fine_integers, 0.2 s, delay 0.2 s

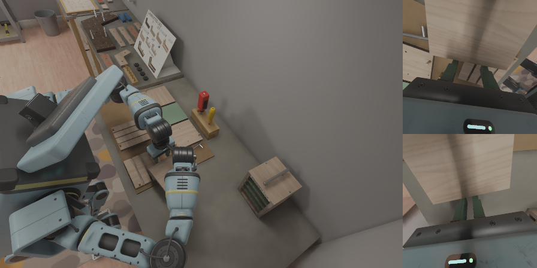R 488 -254 105, 1 -2 -100, 99 16 1, 14. L 464 -107 104, 0 2 -100, -99 -16 0, 51. Base. Camera 283 -564 944, 39 46 -79, 84 -53 11
48825,-25376,10527,20271,23699,-191,1417,46432,-10651,10382,-23844,20269,198,5070,0,0,0

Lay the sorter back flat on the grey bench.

48621,-24691,10597,20305,23887,-4,1428,46446,-11333,10582,-23983,20299,-99,5028,86,-945,-1
